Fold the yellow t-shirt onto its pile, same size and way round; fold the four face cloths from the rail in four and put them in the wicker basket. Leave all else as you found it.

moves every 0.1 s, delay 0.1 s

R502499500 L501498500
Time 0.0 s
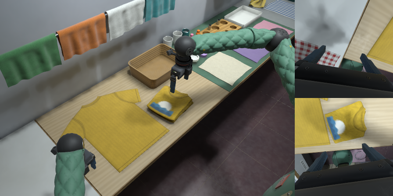C545 R542703472501600500561500579110e660664513 L441728363500600500561500580110e473690242

B502500499
B505500498
B511500495
B517501493
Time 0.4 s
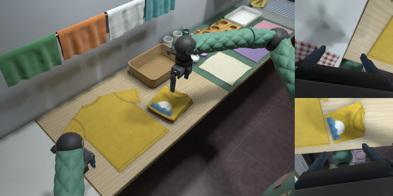C545 R542703473501600500561499579110e660664513 L441728365500600500561500579110e472690243

B522501491
B526500489
L502498500 B529500487
B531501486
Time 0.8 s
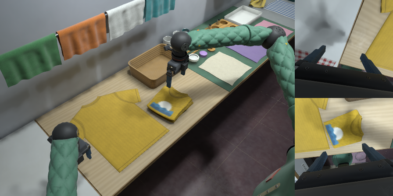C545 R538703482501600500563499577110e658664518 L434729377500600500563500577110e463690253

B533501486
B534501486
B535500485
B532500486
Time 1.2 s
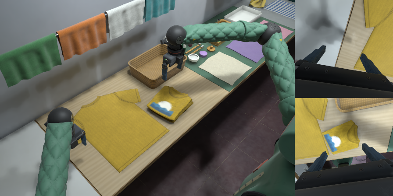C545 R534703494501600500566499575110e655664526 L425728394500600500566500575110e450690268

R502498500 B530501487
B525501489
B521500491
B517500493
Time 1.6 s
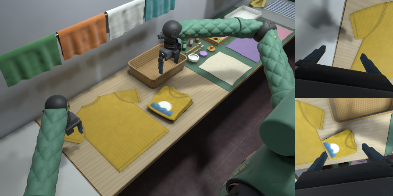C545 R530703506501600500569499572110e653664532 L419728409500600500569500572110e438690283

B511500495
hold
hold
hold
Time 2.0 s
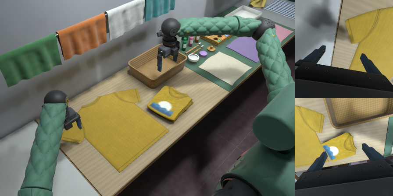C545 R529703509501600500570500572110e652664536 L417728414500600500570500572110e434690289

hold
hold
hold
hold
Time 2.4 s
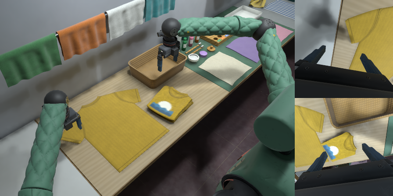C545 R529703509501600500570499572110e652664536 L417728414500600500570500572110e434690289

Re496500501 Le499499505
Re496498502 L502498499e499497505
R502499499e496496502 Le499494505
Re496495502 Le499493505
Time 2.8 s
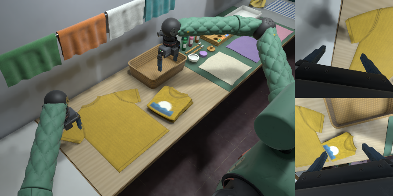C545 R530703509501600500570499572110e652663536 L417728414500600500570500572110e434689289

Re495494502 Le499492505
Re495493503 Le499490505
Re496492503 Le499489505
Re496490502 Le499489505
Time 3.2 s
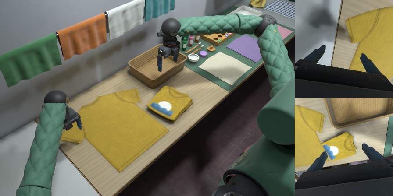C545 R530703509501600500570499572110e652659536 L417728414500600500570500572110e434684289

Re496491502 Le499490506
Re495492502 Le499490506
Re495493503 Le499490506
Re495491503 Le499489506
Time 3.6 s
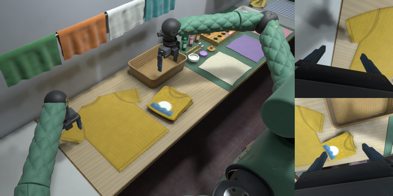C545 R530703509501600500570499572110e653655537 L417728414500600500570500572110e434679288

Re495489502 Le499487506
Re495490502 Le499488507
Re495491502 Le499489507
Re495490502 Le499488507
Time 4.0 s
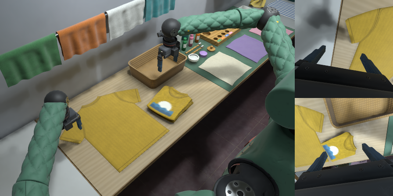C545 R530703509501600500570499572110e653650538 L417728414500600500570500572110e434674288

Re494492502 L501498500e499490507
R502498500 Le499495506
Re495497501 L501497500e499496507
hold
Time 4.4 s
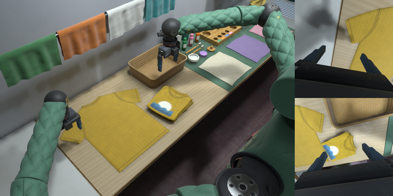C545 R530703509501600500570499572110e653645538 L417728414500600500570500572110e434669288

hold
hold
R501498500
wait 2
R501499495500501500500 L502498501500501500500
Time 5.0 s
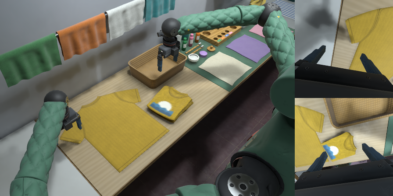C545 R530703509501600500570499572110e653645538 L417728414500600500570500572110e434668288

R499499490500503500496 L502498501500502500496
R497500480500506500500 L502498502500504500500
R495500471500509500491 L501498503500506500491
R493501462500512500500 L502499505500509500500
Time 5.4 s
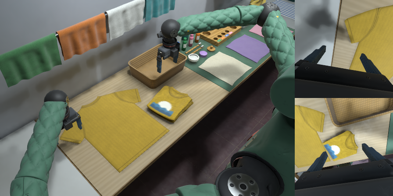C545 R529703505501600500573499568106e651645538 L417728414500600500572500570106e434668288

R491502458500513501496e472495498 L502499506500510500496
R491504456500514501500 L502499506500510501500
R491504457500514500496 L501499505500510501496
R489504457499514500500 L502500506500510500500
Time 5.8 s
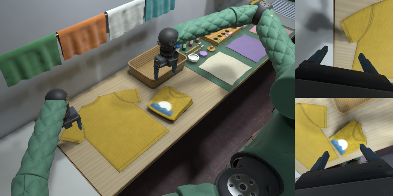C545 R525705488500600500584499554097e641642538 L417729416500600500580500559097e433669291

R489506457499514500495 L501501506500510500495
R488507457499515501500e463498494 L501501506500510500500
R487508457500515501496e460499493 L500501505500511500496e497500512
R486508457500515500500e457500491 L500501505500511500500
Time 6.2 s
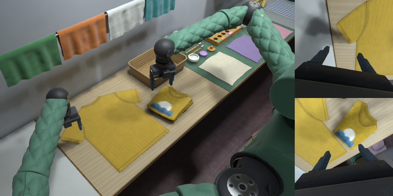C545 R520708471501600500594499535088e628641536 L417730419500600500588500547088e433669293

R486510458500515500495 L500501505500510501495
R485510459499515501500 L500502506500510501500
R484510460499515501495 L500502506500511500495
R483511460499515500500e456503485 L500502505500511500500
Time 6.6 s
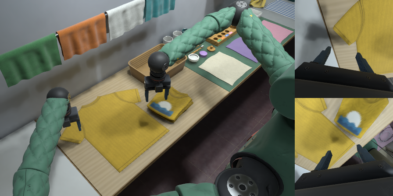C545 R513712454500600500599500514079e611641532 L416731421500600500594500533079e432669295

R483512462500515500495e456503483 L499502504500511500495
R482512462500515500500 L498502504501511500500
R481512462500515501496 L498503505501511500496
R480513463500516501500 L498504505500511501500
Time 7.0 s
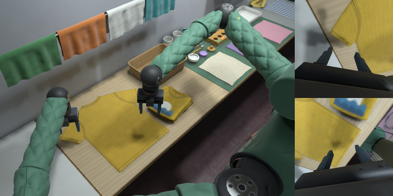C545 R506717438501600500600499492069e594641525 L415733423500600500598500518069e432670297

R480514464500516501495 L498503504500511501495
R478514464499516500500e459510477 L498503504500511500500e499501511
R476514465499515500496 L497503504500511500496
R476513467500514501500 L497503504500510500500
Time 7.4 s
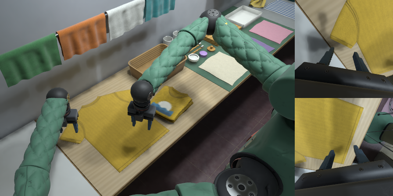C545 R496724422501600500595499469060e577644516 L414735425500600500600500502060e432671299

R476514467500513501496 L497505504500508500497
R474514467500512501500 L496505504500508501500
R474515469500511500496 L495506503500508501496
R474516470500511500500 L495507503500508500500
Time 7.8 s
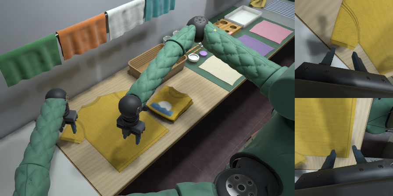C545 R486730408500600500588500452052e562648505 L412738426500600500599500488053e432671302

R474519470500512501495 L495509504500508500495
R477523474500513501500 L497512504500509500500
R481528479500513501500e476520475 L498516503500509500500
R488531486500509501500 L499520502500506501500
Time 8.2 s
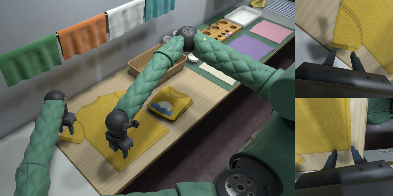C545 R474739396501600500578500437043e549654493 L409742428500600500597500476044e431673304

R495530493500505501500 L500521501500503501500
R499521498 L501517500e500507508
R502514499 L502511499e500506507
R502505499 L502504499e500505506
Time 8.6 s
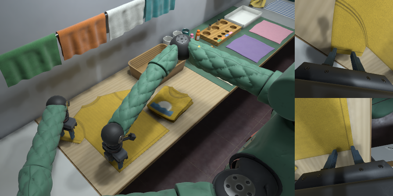C545 R471751393500600500572500430043e545660488 L408751428500600500596500471044e432676305

hold
hold
hold
hold
hold
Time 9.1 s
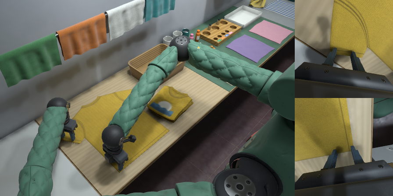C545 R471753392500600500572500430043e544661488 L409753428500600500596500471044e432677305

R501498501 L501497501
R502497501 L502496501
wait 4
R501500500 L501499500
R501501500 L501501500
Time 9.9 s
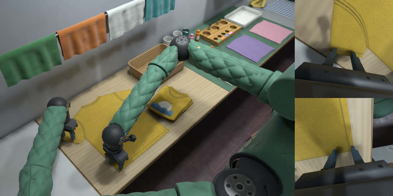C545 R471753393500600500572500430043e545661488 L409752428500600500596500471044e432676305

R501501500 L502502500
R502501500 L502501500
R502501500 L501501500
R502501500 L501501500
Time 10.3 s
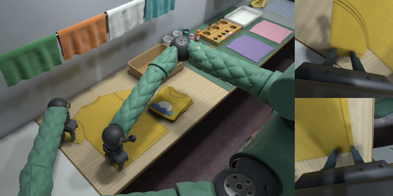C545 R471754393500600500572500430043e545661488 L409754428500600500596500471044e432677305

R501501500 L501501500
R501502500500500500495 L501501500500500500493
R501502500 L501501500
R501502500500500500492 L502501500
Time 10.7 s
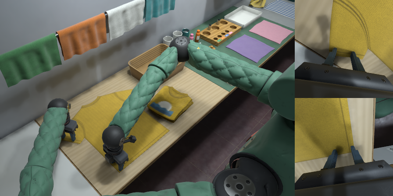C545 R471755393500600500572500430043e544662488 L409755428500600500596500471044e432677305

R501502500500500500490 L501502500500500500504
R501502501500500500503
R500501501 L501501500500500500503
hold
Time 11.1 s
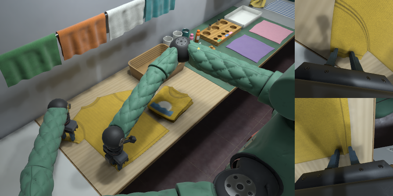C545 R471755393500600500572500431029e544662488 L409755428500600500596500471038e432678306

hold
hold
hold
hold
hold
hold
hold
hold
hold
hold
R501502500
hold
R501501500
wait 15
L502502500
hold
R501502500 L502501500
hold
R501501500
hold
hold
hold
hold
hold
hold
hold
hold
hold
hold
R501502500500500501493 L501502500500500500492
hold
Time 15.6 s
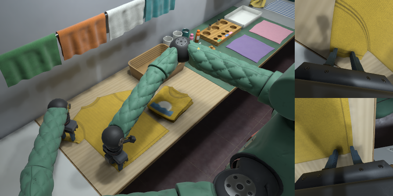C545 R471755393500600500572500431038e544662488 L409755428500600500596500471040e432678306

R501501501 L502501500
hold
L502501500500500500503
hold
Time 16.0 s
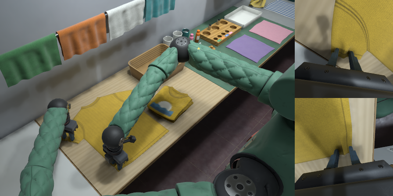C545 R471755393500600500572500431031e544663488 L409755428500600500596500471032e432678306

R501502501500500500497 L501502499500500500497
L501501499
R500501501
L502502500500500500493
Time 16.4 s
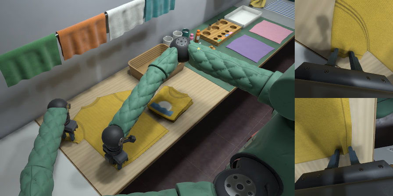C545 R471755393500600500572500431029e545663488 L409755428500600500596500471030e432678306

hold
hold
R501502501500501501495 L502501500500500500497
hold
R500501501
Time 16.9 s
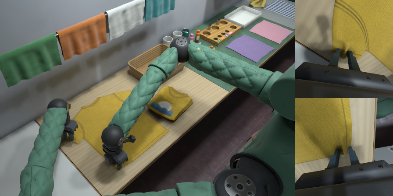C545 R471755393500600500572500431029e545663488 L409755428500600500596500471026e432678306

L501502499
R501501500500500500496 L501502499500500500494
R501502501
L502501500
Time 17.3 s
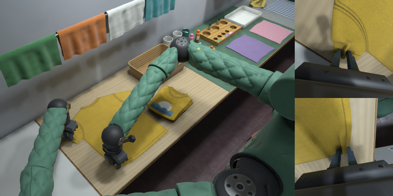C545 R470755393500600500572500430020e545663489 L409755428500600500596500471020e432678306

R501501501
R501501501500500500496 L501502500500500501496
hold
R500501501500500501495 L502501499500500500495
